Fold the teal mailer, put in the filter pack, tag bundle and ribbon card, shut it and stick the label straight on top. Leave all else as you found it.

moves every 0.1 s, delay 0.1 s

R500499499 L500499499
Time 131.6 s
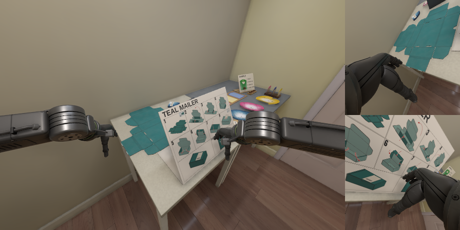C533 R547591334500600500488500599080t513490603i518589604m503590605r489590602l476588586e620547279 L438587332500600500512500401081t513510603i518411604m503410605r489410602l476412586e381536262

Lt506497501i500497499m500499500
Lt531478501i501492497m500492499r500497499
Lt548452489i503480488m500478494r499490496l498496498
Lt541431472i504474481m500472489r497477488l494491493
L500500499t508427461i504477481m500476487r496474483l492488490
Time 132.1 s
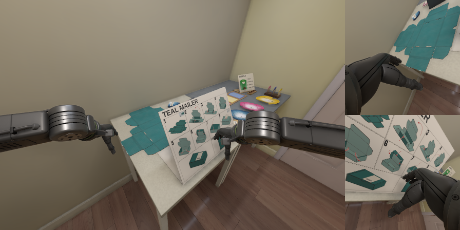C533 R547591334500600500488500599080t513490603i518589604m503590605r489590602l476588586e619547279 L438587332500600500512500401076t544490604i519403601m503400604r489406601l476411585e381536262

Lt488449470i502487487m500483487l493489490
Lt483474484i501496496m500492493r499493493
Lt490491495i501498498m500499499
Lt495501504i501505505m500526516r500510508l499501500
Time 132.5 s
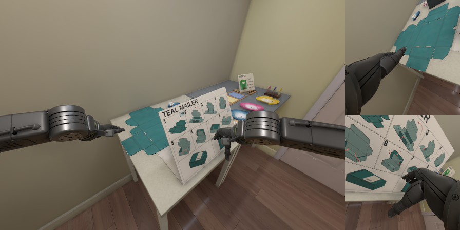C533 R547591334500600500488500599080t513490603i518589604m503590605r489590602l476588586e619547279 L438587332500600500512500401027t553418565i522383586m503373588r486381585l468399575e381536262

Lt492509511i502514511m501571511r503548518l502522513
Lt486514513i502520514m501587475r505581495l510558506
Lt481515510i502513509m501561452r505573461l514566478
Lt487510505i500510505r502537449l509543459
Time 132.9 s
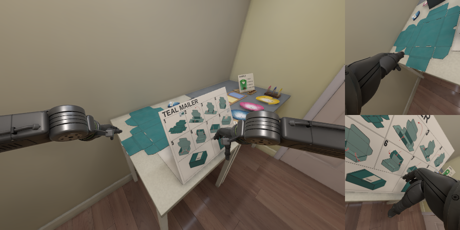C533 R547591334500600500488500599080t513490603i518589604m503590605r489590602l476588586e619547279 L438587332500600500512500401000t542424575i524396596m504446598r490432601l473426588e381536262

Lt492506502i500505502m500502483l506512467
Lt497502501m500500494r501499489
Lt499501500i500502501m500499495r500499497l501499496
Rt506503501i500503499m500501500
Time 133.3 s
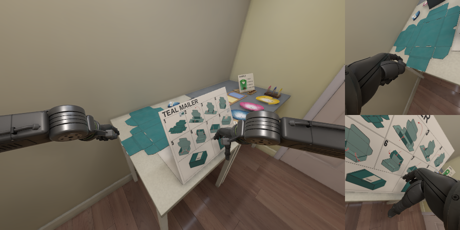C533 R547591334500600500488500599080t513490603i518589604m503590605r489590602l476588586e619547279 L438587332500600500512500401000t527433580i525406601m504467557r492469550l481469547e381536262

Rt531522501i501508497m500508499r500503499
Rt548548489i503520488m500521494r499511496l498504498
Rt541569472i504526481m500528489r497523487l495508494
Rt508573461i504523481m500524486r496525483l492513489
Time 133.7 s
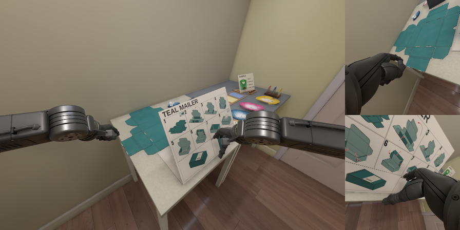C533 R547591334500600500488500599075t544510604i519597601m503600604r489594601l476589585e619547279 L438587332500600500512500401000t527434580i524407602m504466554r492468549l482468546e381536262

Rt488551470i502513487m500517487l492512488
Rt483526484i501504496m501508493l495506494
Rt490509495i501502498m501501499r500503497l498502498
Rt496498505i501495504m500474516r500493506l499499501
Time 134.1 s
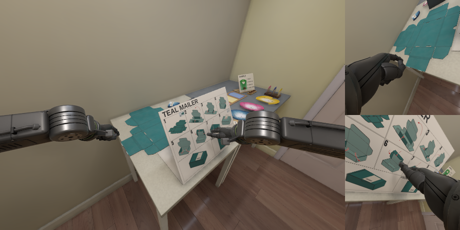C533 R547591334500600500488500599026t553582565i522617586m503626588r485619584l468600575e619547279 L438587332500600500512500401000t528434580i524407602m504466554r492468549l482468546e381536262

Rt492491511i502486511m500429511r503454518l502477512
Rt486486513i502479514m501414474r505419497l510443506
Rt481487509m501440452r506425462l514435476
Rt485492503i500491505r500461450l509459459
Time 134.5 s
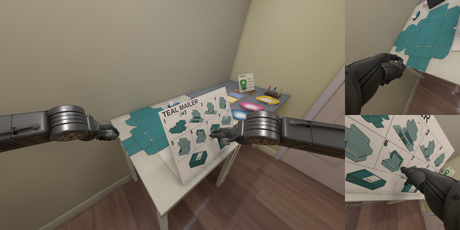C533 R547591334500600500488500599000t542576575i524604596m504554597r491570600l472572588e619547279 L438587332500600500512500401000t528434580i524407602m504466554r492468549l482468546e381536262

Rt493495501i500495502r501493468l506488469
Rt498497500m500500494r501501489
Rt500497502i500498501m500501496r500501496l501501496
R490494494499500500500t500498501l501500498 L504503510501502500500
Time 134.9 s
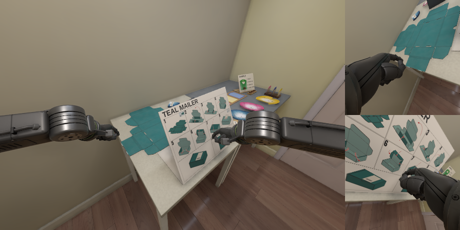C533 R547591334500600500488500599000t528567579i524593602m505533556r492531551l482531549e619547279 L438587332500600500512500401000t528434580i524407602m504466554r492468549l482468546e381536262

R475485485498500500500m500500498r500500499e486476516 L510509526503505500500
R462476478497500500500l500500499e475457522 L515515542505507500500
R455472474496500499500e469442521 L517518549506508500500
R454472473496500499500e461435516 L518519551507509500500
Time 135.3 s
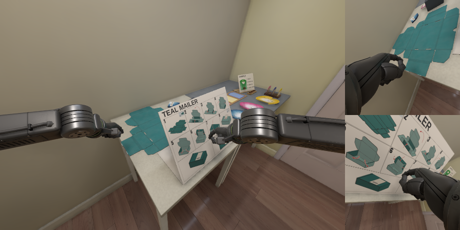C533 R540587330500600498488502599000t528566580i524593602m505534554r492532549l482531547e616541283 L441589340500600502508502400000t528434580i524407602m504466554r492468549l482468546e384536267

R453472471496500500500l500500499e455431507 L518518551507509500500
R453477470497500500500e450433502 L519518551507509500500
R451484469e447443503 L519518551507509500500
R450491468e445455508 L518522550507508499500
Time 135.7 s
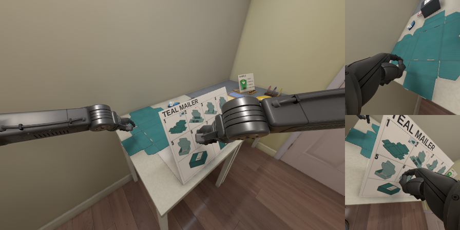C533 R525578320501600494488506599000t528566580i524593602m505534553r492532549l481531546e601518286 L447596357500600509497509400000t528434580i524407602m504466554r492468549l482468546e392538279

R449494468e443465510 L516530547506507499500
R449495468500501501500e442471509 L514536544505506499500
R448495467e440475506 L514539541504506500500
R459496473e452482503 L511532532504505500500
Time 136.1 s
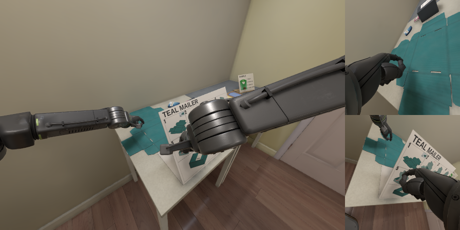C533 R508576309502600494489506599000t528566580i524593602m505534553r492532549l481531546e582504288 L452605374502599514489514402000t528434580i524407602m504466554r492468549l482468546e401544290

R475498483499500501500 L507519518
hold
hold
hold
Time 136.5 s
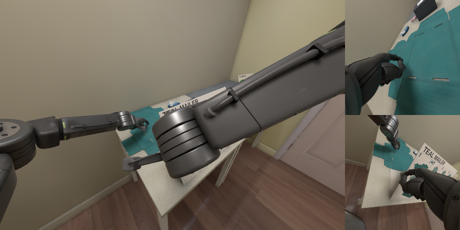C533 R498575303501600494490506599000t528566580i524593602m505534553r492532549l481531546e570499288 L455614383503599517484517403000t528434580i524407602m504466554r492468549l482468546e407550295

hold
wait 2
R500499498
L500498499
hold
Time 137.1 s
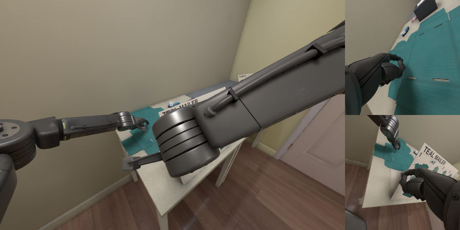C533 R498575302501600493490507599000t528566580i524593602m505534553r492532549l481531546e570499288 L455614383503598517485518403000t528434580i524407602m504466554r492468549l482468546e407550295

R501499499
hold
hold
L500511499
L500522499
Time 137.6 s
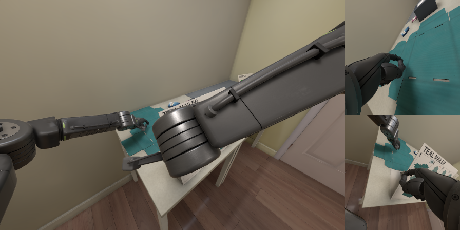C533 R498575302501600493490507599000t528566580i524593602m505534553r492532549l481531546e570499288 L455613383503598517485518403000t528434580i524407602m504466554r492468549l482468546e406550295

L500527499
L498523499
L490514492
L481506485i500499499
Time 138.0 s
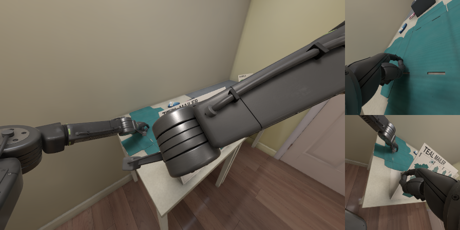C533 R498575302501600493490507599000t528566580i524593602m505534553r492532549l481531546e570499288 L454622383503598517484518403000t528434580i525407602m504466554r492468549l482468546e407555296

L473503478i499500500e476498484
L470502477i498503501
L469501476i498505502
L470501476
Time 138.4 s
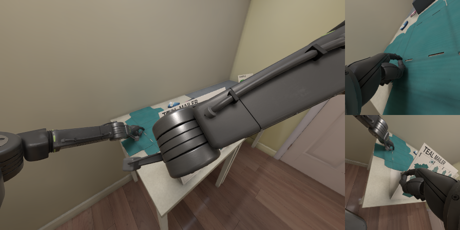C533 R498575303501600493490507599000t528566580i524593602m505534553r492532549l481531546e570499289 L446623376503598518484518403000t528434580i525402600m504466554r492468549l482468546e400556291

L470500476i498506502
R497501499 L470501476i498507503
R480506498503500500500 L469501477i498510504
R462513499506500500500 L469501477i498510504
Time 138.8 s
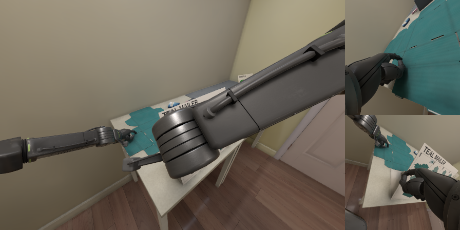C533 R497575303500600493490507599000t528566580i524593602m505534553r492532549l481531546e569499289 L436623369503598518484519403000t528434580i525403600m504466554r492468549l482468546e391556283

R453521507509500500500 L469501476i498509503e481495475
R454527517510500501500 L469499477i498509503
R462533528511500502500 L471488482500501500500
R468535535512499502500 L472477488503504499500i499507502e483493471
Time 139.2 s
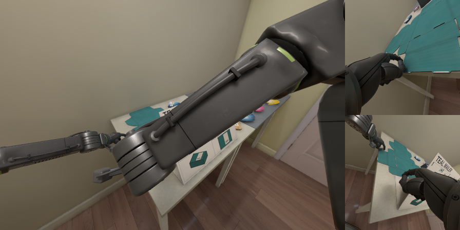C533 R483582306501600503490497599000t528566580i524593602m505534553r492532549l481531546e552499292 L426622361503598518484519403000t528434580i524409602m504466554r492468549l482468546e384554274

R471537538512499502500e459532526 L462477491507508497500i500502501e481499465
R473536538512499502500e469545535 L451486490510511496500i501496499e480506461
R477532535509500502500e481550538 L447495491511511496500i501494498e484508465
R483527532507500501500e490548534 L452499493511509497500e488513471
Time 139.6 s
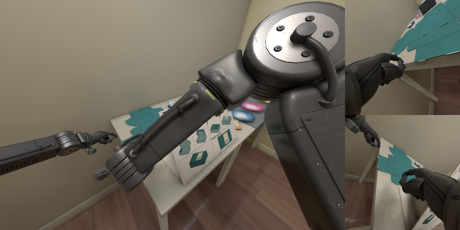C533 R472594319499599515489485598000t528566580i524593602m505534553r492532549l481531546e537508299 L412616358508596525476527407000t528434580i523411603m504466554r492468549l482468546e378553262

R488523529505500501500e496544528 L459499495510508497500
R489523530505500501500e498547526 L458499494510508497500
R487526534505500501500e499553525 L453499493511510497500
R484530539505500501500e499561524 L454498493512510497500
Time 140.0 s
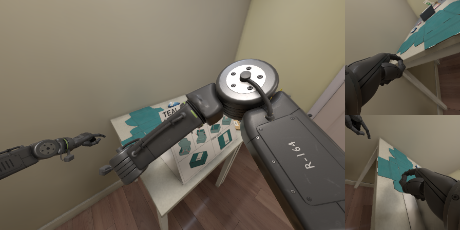C533 R467603329498598521489479597000t528566580i524593602m505534553r492532549l481531546e534524309 L397616356515593535468538413000t528434580i524408602m504466554r492468549l482468546e374560252

R482534543506500501500e497565520 L469497495509507498500
R485531540506501501500e498562515
R492521527
L502498499501501500500
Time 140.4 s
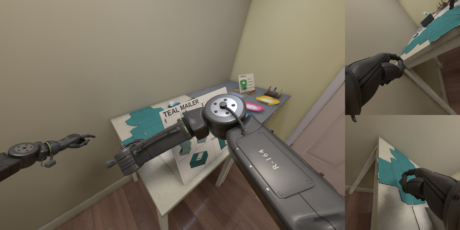C533 R460613343498597526489474596000t528566580i524593602m505534553r492532549l481531546e534544316 L387616354519589542463546419000t528434580i524408602m504466554r492468549l482468546e374567247

R501502503
hold
hold
L520498510497504502500
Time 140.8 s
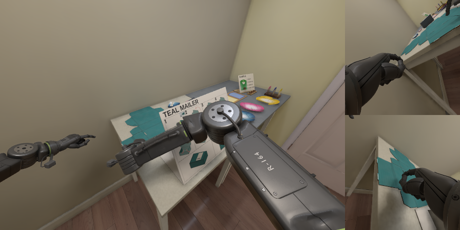C533 R460615345498596527490472596000t528566580i524593602m505534553r492532549l481531546e533549317 L387616354520588543463547420000t528434580i524408602m504466554r492468549l482468546e374568247

L540496521495508503500
L555494529493511505500
L559494532493512505500
L559493532492512506500
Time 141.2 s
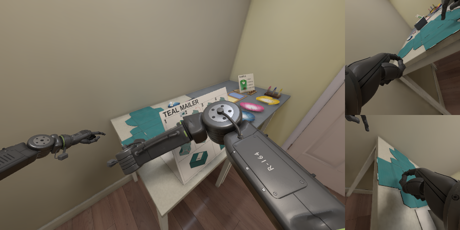C533 R460615345497596528490472596000t528566580i524593602m505534553r492532549l481531546e533549317 L399615361520591536454541421000t528434580i524408602m504466554r492468549l482468546e376567255

L560494531492512506500
L560494531493512506500
L560496531494511505500e536494552
L560499532495509504500e541494551
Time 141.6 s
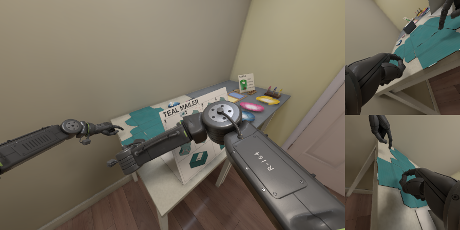C533 R460615345497596528490472596000t528566580i524593602m505534553r492532549l481531546e533549317 L419614372519595524440530426000t528434580i524408602m504466554r492468549l482468546e383565272

L560502532496506504500e544497547
L561505531496505504500e549501544
L559507529497504504500e552507542
L547514523498503503500e546510531
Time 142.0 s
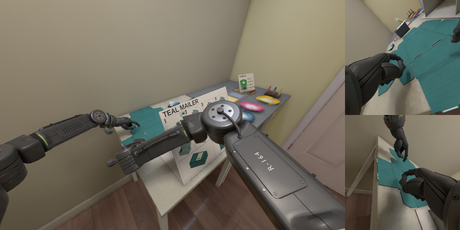C533 R460615345497596528490472596000t528566580i524593602m505534553r492532549l481531546e533549317 L441615385516597516433522430000t528434580i524408602m504466554r492468549l482468546e402564292

L532522515499502502500e536515520
L515525507
L506522502
L502514499
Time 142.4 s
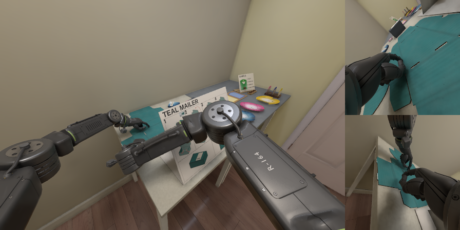C533 R459615344497596528490472596000t528566580i524593602m505534553r492532549l481531546e533549317 L449622389514598514431520431000t528434580i524408602m504466554r492468549l482468546e410567297

hold
Li500501501
Li501502501
hold
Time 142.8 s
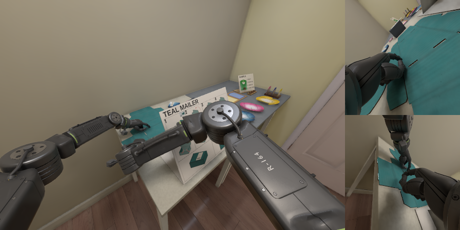C533 R460615345497596528490472596000t528566580i524593602m505534553r492532549l481531546e533549318 L449623390516597516432523431000t528434580i524404600m504466554r492468549l482468546e411570298

L501505499i500503502
L496505495i500505503
L490505491i500504502
L486505487i500506503
L484504486i500508504
